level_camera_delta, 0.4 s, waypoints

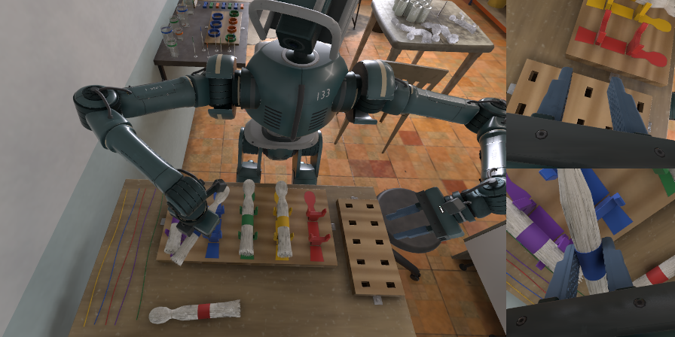R -129 640 244, -5 100 8, 88 8 -48, 25. L 373 594 234, -70 71 -5, -7 0 100, 39. Base. Camera 771, 2 83 56, 100 -2 0

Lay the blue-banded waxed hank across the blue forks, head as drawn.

R520515543496465495475 L500500500 B500500500
